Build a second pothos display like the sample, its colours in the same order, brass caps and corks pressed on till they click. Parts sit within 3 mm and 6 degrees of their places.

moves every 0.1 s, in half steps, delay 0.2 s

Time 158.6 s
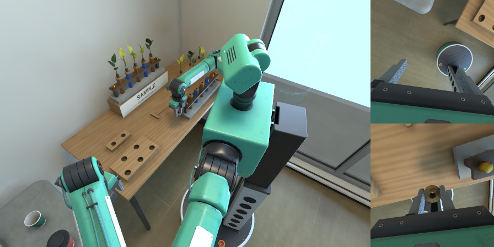C548 R493717470500600500566500575032e560660536 L440661304501600499536500593110e486635229

R561462594500512500500
R563472595500512500500
R564480596501514498500
R565486599501514498500
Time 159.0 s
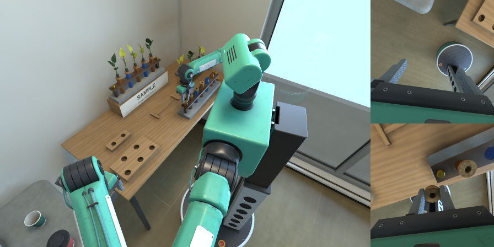C548 R505708490499600500573501569032e586648536 L441661305500600499536500593110e486635229

R563490598500514500500
R563490598500514500500
R565490599502514501500
R563492598502512501500e569468463
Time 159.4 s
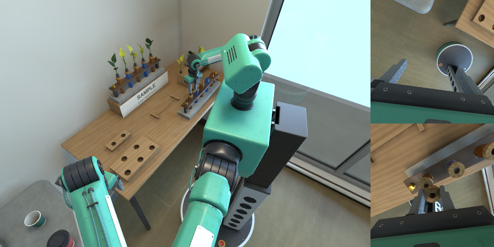C548 R518706511500600499580500561032e608637530 L441661305501600499536500593110e486635229

R563494598500512500500
R563496598500514500500
R566500597501514498500
R565506594501512498500
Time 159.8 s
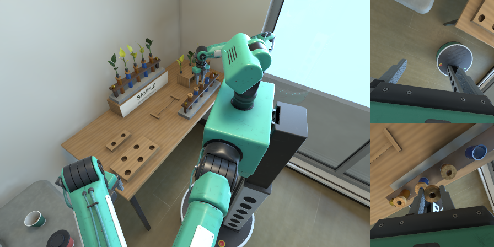C548 R531705532499600499585501553032e622630523 L441661305501600499536500593110e486635229

R558514587503510499500e519496486
R548524576502506501500
R533528552502504501500
R520528527501504498500
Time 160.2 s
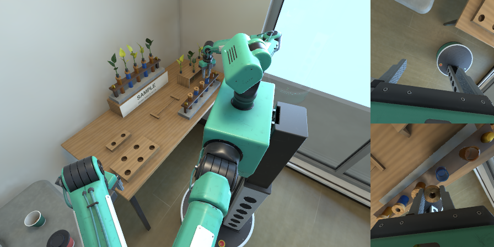C548 R542708550500600499588501547032e627628519 L441661305500600499536500593110e486635229

R509518508
hold
hold
hold
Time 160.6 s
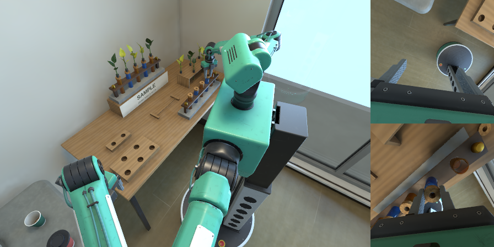C548 R545713554501600500589500545032e626628520 L441661305501600499536501593110e486635229

hold
hold
R499498497
hold
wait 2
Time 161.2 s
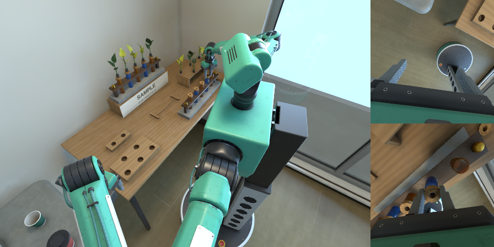C548 R545712554500600500589500545032e626628520 L441661305500600499536501593110e486635229

R501500498
R498504499
R497508501
R498508499
R501506498
R501506498
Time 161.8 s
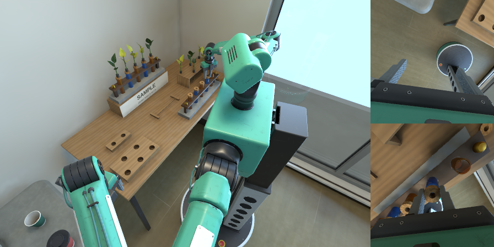C548 R544714554501600500589500545032e625628520 L441661305500600499536501593110e486635229

R501508498
R501510498
R501512498
R501518498499500502500
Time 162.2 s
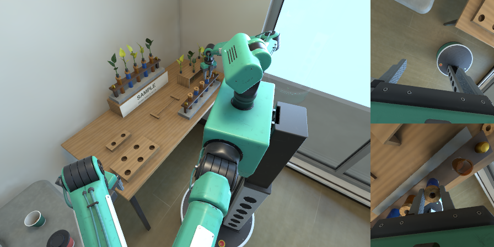C548 R544715554501600500589499545032e625628521 L441661305500600499536501593110e486635229

hold
R502500501499500502500
hold
hold
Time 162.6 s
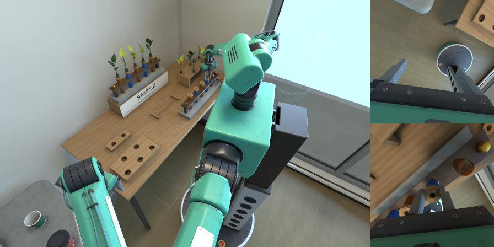C548 R544716554500600500589500545032e624628521 L441661304501600499536500593110e486635229

R502496497
hold
hold
hold
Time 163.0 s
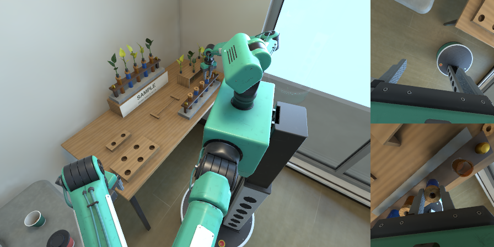C548 R544716554500600500589500545032e625628521 L441661305500600499536501593110e486635229

R502498497500500500522
hold
hold
hold
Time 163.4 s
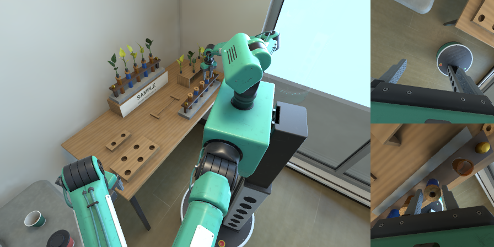C548 R544715554500600500589500545054e625628520 L441661305500600499536501593110e486635229

R503490499
R503474499
R503460502
R509456508500502500500
R520462527500504500500
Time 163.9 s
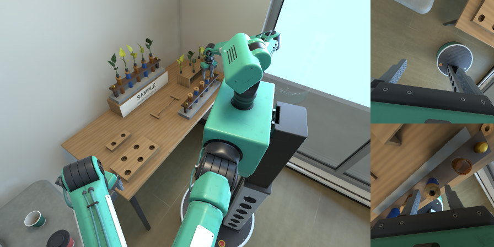C548 R544712554500600500589500545054e626627519 L441661305500600499536501593110e486635229

R537474553500508500500
R551484573500510500500
R559494583500510500500e503508499
R561502587500510500500
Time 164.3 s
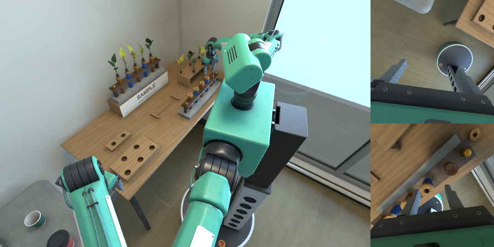C548 R549705562500600500591500541054e628626518 L441661305500600499536500593110e486635229

R561508587500510500500
R559518583500510500500
R555534581502510501500
R549554572503510499500
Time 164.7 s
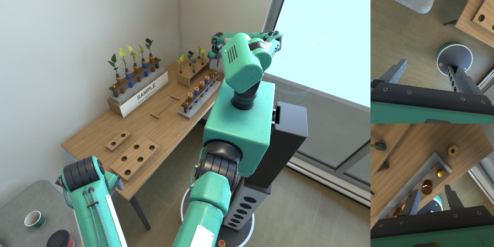C548 R561706581500600499594500535054e626628520 L441661305500600499536500593110e486635229

R542572560503510499500
R533586545501510498500
R524594532500510500500
R515594521502510501500
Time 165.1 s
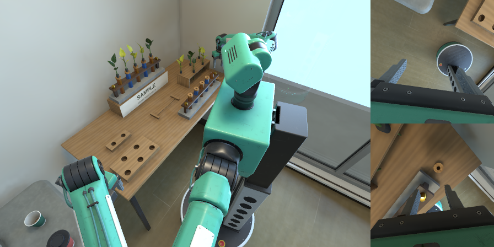C548 R570719596500600499596501528054e619632525 L441661305500600499536500593110e486635229

R510586511503508499500
R505570503503506499500
R502552501
R501532498500502500500
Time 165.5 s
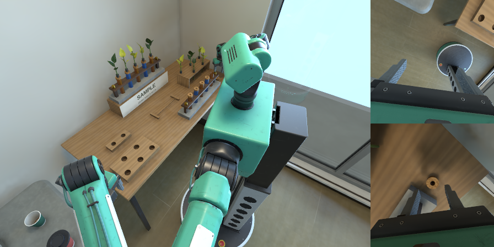C548 R573738600500600499598500521054e611637529 L441661305500600499536501593110e486635229

R501512498500502500500
R501502498
hold
hold
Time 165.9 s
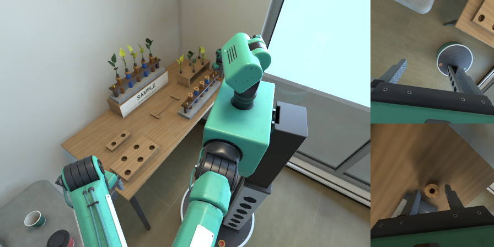C548 R573745600500600500598500520054e608639530 L441661305500600499536501593110e486635229

R501508498
R499518497
R498524499
R500520500500500500460
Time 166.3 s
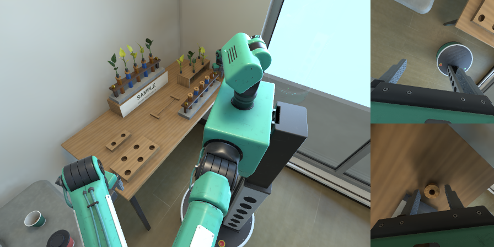C548 R573747600500600500598500520054e607640531 L441661305500600499536501593110e486635229

R501514498500500500460
R502504497500500500460
R502502497501500498490
R502502497501500498490
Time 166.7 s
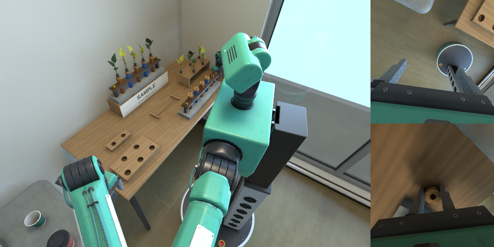C548 R573750600500600499598500520032e605641531 L441661305501600499536501593110e486635229

R501502498500500500490
hold
hold
hold
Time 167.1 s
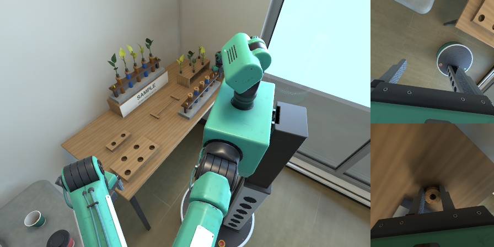C548 R573750600500600500598500520032e605641531 L441661305500600499536501593110e486635229

R501480498
R502456497500496500500
R502424494500492500500
R495402485502490501500e553474477
R487388475502488501500e558472469
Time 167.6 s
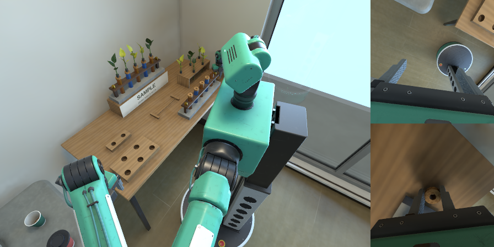C548 R573744600500600500598500522032e610638530 L441661305501600499536501593110e486635229

R481390464499486502500
R470400450498486499500
R459410438498486499500
R450426425500486500500
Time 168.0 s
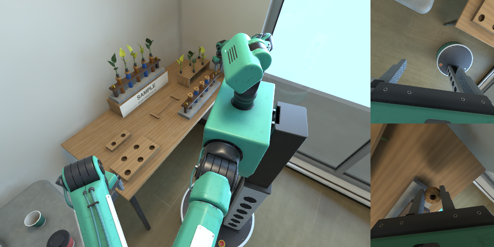C548 R570722595500600500595500530032e621631523 L441661305500600499536501593110e486635229

R449442417499486502500
R451468421499486502500e519492486
R459494434497488501500e509500494
R472516458497492501500e499504502
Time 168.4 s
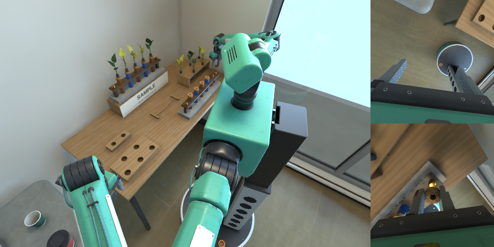C548 R560708579500600501592500540032e627627519 L441661305501600499536501593110e486635229

R487528480498494499500
R495520492
hold
hold
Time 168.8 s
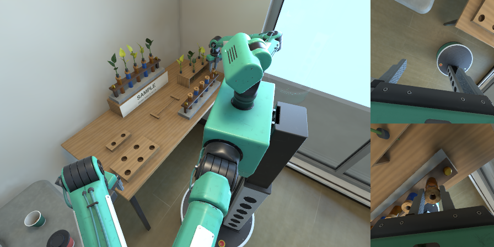C548 R555712572500600500589500545032e627628519 L441661305501600499536501593110e486635229

hold
R501500498
R500504500
R500508500
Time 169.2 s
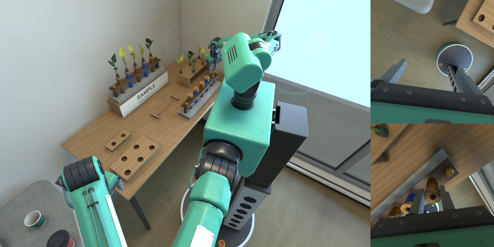C548 R555712572500600500589500545032e627628519 L441661305500600499536501593110e486635229

R500508500
R501506498
R501506498
R501508498
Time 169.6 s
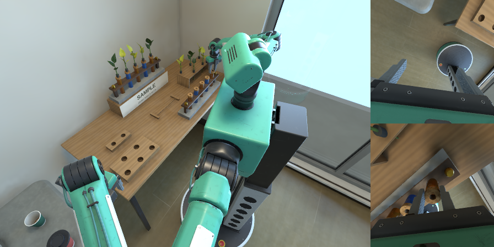C548 R555714572500600500589500545032e626628520 L441661305500600499536501593110e486635229

R501510498
R501510498
R501512498
R503516499
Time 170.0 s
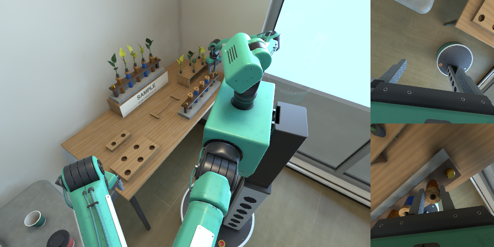C548 R555715572500600500589500545032e625628520 L441661305500600499536501593110e486635229

hold
R503502499
R504500498
hold
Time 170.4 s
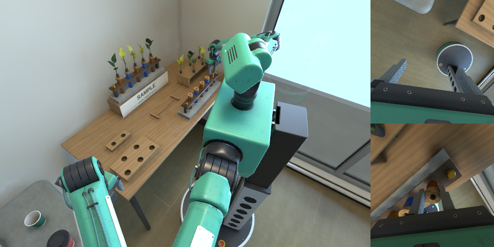C548 R555716572500600500589500545032e625628520 L441661304501600499536500593110e486635229

hold
hold
R501498498500500500522
hold
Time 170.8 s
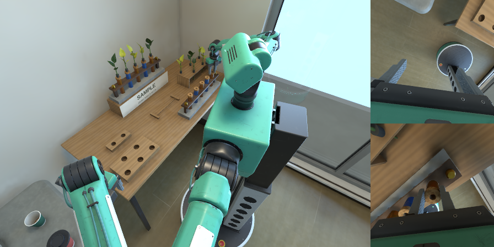C548 R555716572500600500589500545032e625628520 L441661305500600499536501593110e486635229

hold
hold
R504490498
R504472498
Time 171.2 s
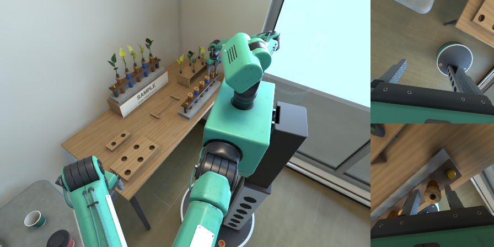C548 R555716572500600500589500545054e625628520 L441661305500600499536501593110e486635229

R501450498
R501430498
R502424497e514500490
R502438497
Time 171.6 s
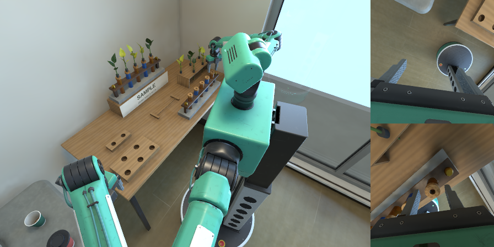C548 R555707572500600500589500545054e627627519 L441661305500600499536501593110e486635229

R501460498
R503482499
hold
R501498498
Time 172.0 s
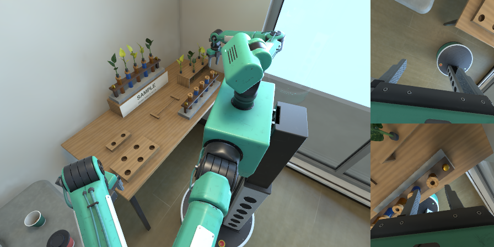C548 R555698572500600500589500545054e629627517 L441661305500600499536501593110e486635229

hold
B498498500
B491491500
B480479500
B470469501
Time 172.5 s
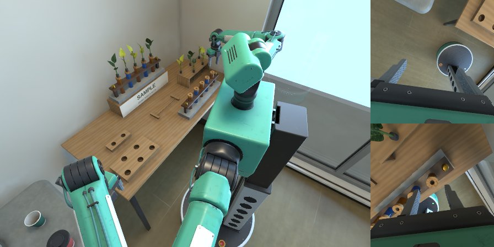C548 R556698572500600500589500545054e631627518 L441661305501600499536500593110e487635230

B464463501
B462462500
B466465500
B474474500
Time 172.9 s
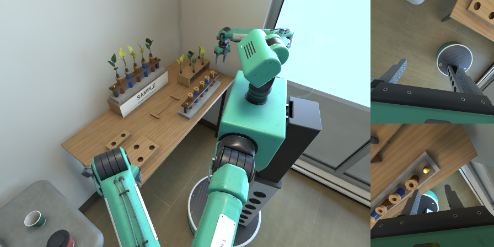C548 R576698581500600500589500545054e649627526 L462660314500600499536501593110e506635238

B486486500
hold
hold
hold
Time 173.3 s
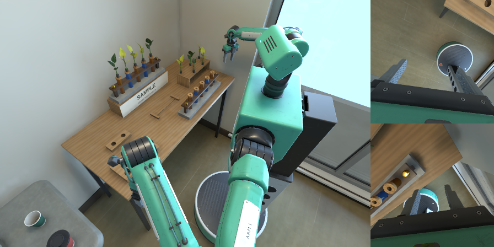C548 R585698585500600500589500545054e658627531 L471660318500600499536501593110e515636242

hold
hold
hold
hold
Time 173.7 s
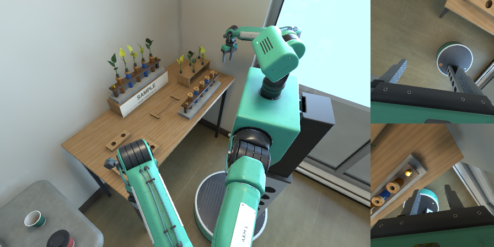C548 R584698585500600500589500545054e658627531 L470661318500600499536501593110e515635242

hold
hold
R499498497499500502500
R494498494498502506500
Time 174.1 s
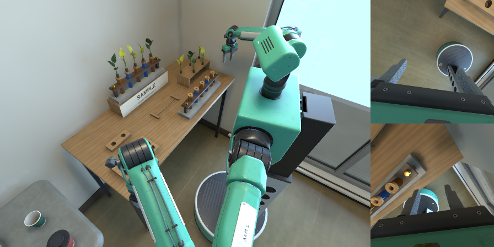C548 R583698585500600500589500545054e658627531 L470661318501600499536501593110e515635242

R485500490496506509500
R475500487494508513500
R465498485492510516500
R455496481490514522500e495502504
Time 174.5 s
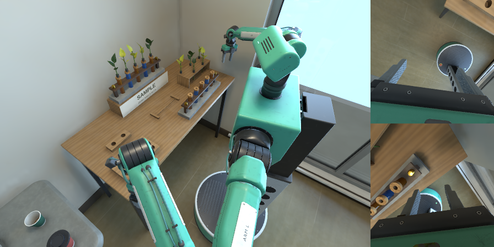C548 R580698584494600497590507542054e658627531 L470661318500600499536501593110e515635242

R446492477487518527500e496496502
R440488475485522531500
R432482476480526535500
R425476476476528537500
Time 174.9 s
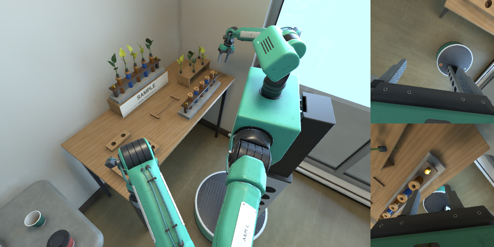C548 R569697579475596490592526529054e657627531 L470661318501600499536501593110e515635242

R420468477474532540500e495502504
R418460480471538541500e496496502
R419450486466542542500e500500500
R420440491460546543500e499506502
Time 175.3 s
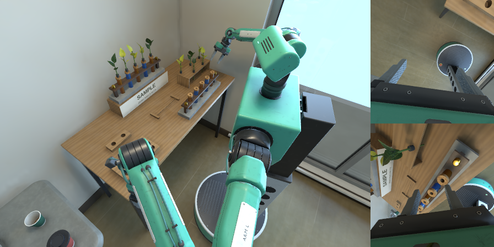C548 R552691574447583482585553499054e657628532 L470661318500600499536501593110e515635242

R422434502455548545500e499504502
R429430514450552544500e499506502
R438428527446556544500e499506502
R447428537440558542500e499506502
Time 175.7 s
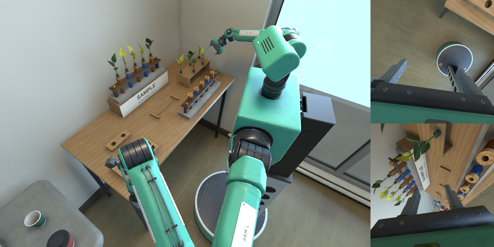C548 R536679574420557483557567453054e656629532 L470661318500600499536501593110e515635242

R459432550435558542500e495504504
R471440560432560539500
R483452567427562536500
R496466573422562536500
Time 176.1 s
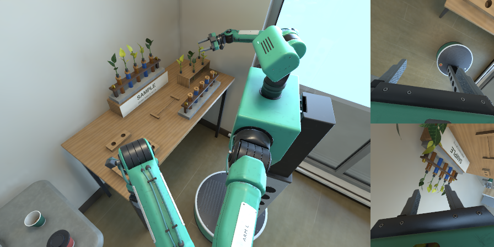C548 R526665584404528502511544411054e655630533 L470661318500600499536501593110e515635242

R508484576419562534500e495506504
R518504576416562531500
R525524568413560528500
R533540557411560524500
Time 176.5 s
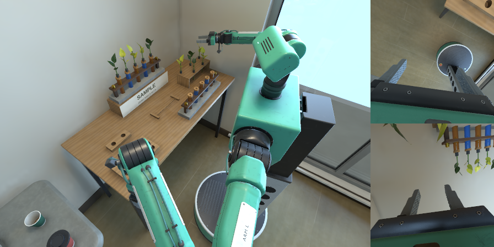C548 R526662600407517533464484408054e654632534 L470661318500600499536501593110e515635242

R537556543410558521500e495502504
R539568528412556519500e495508504
R537568517414552516500e495508504
R536566507416550515500e491508506
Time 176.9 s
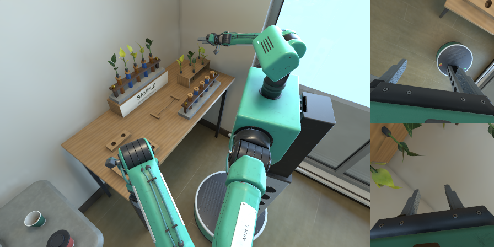C548 R532673610423534554441431459054e653633535 L470661318500600499536501593110e515635242

R534564496419548515500e491508506
R530560483420544513500e491506506
R524554470422540510500e491506506
R515546458425536509500e491508506
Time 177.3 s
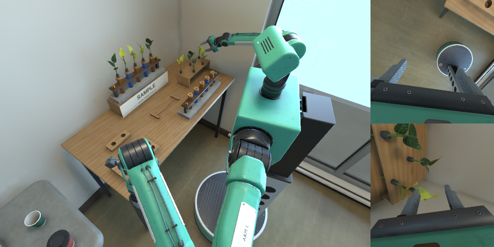C548 R539687610437560550445421526054e652634536 L470661318500600499536501593110e515635242

R510538452430532510500
R505520456434528510500
R501502465441524510500
R496486476449522513500
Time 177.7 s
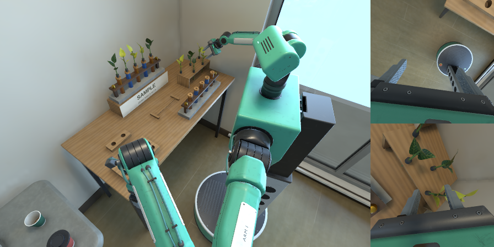C548 R542695601443577528462445574054e651636537 L470661318500600499536501593110e515635242

R494478484454520516500
R491474487457516515500
R491470487463514514500
R491470487468510513500
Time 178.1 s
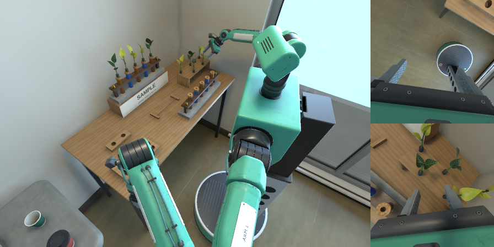C548 R540692598438578509478472594054e649636538 L470661318500600499536501593110e515635242

R491470487471508512500
R493472488475506510500
R495476490480506509500
R495480492486504507500
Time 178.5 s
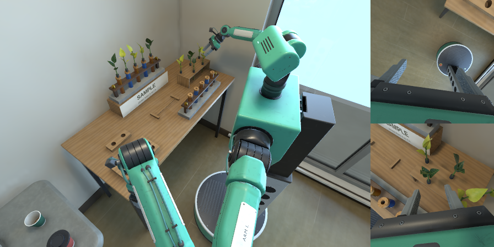C548 R538686595433574497487492599054e647637539 L470661318500600499536501593110e515635242

R499486494490502505500
R500490496
R499496497499500502500
hold
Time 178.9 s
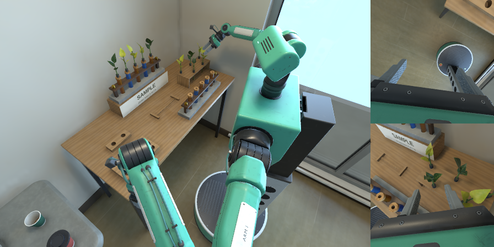C548 R537683595430571492489500599054e647637539 L470661318500600499536501593110e515635242

hold
hold
R499510497500500500484
R498528496
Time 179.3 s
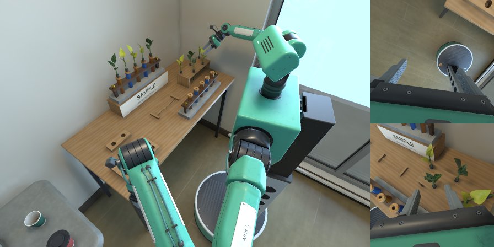C548 R537683595430571492489500599054e647637539 L470661318500600499536501593110e515635242

R492560497
R489588498
R485604497
R482608498
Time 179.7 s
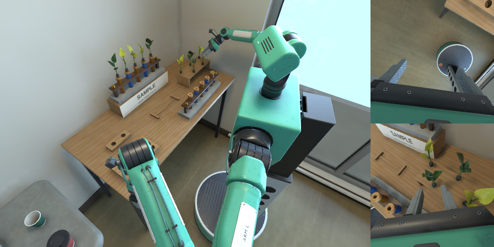C548 R535695594430571492489500599038e644638540 L470661318500600499536501593110e515635242

R473598494
R467582496
R468558494
R476536497
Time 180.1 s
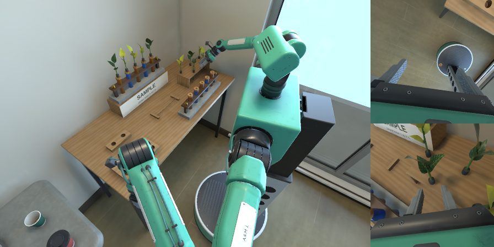C548 R530716594430571492489500599038e635640544 L470661318500600499536501593110e515635242

R488514497
hold
hold
hold
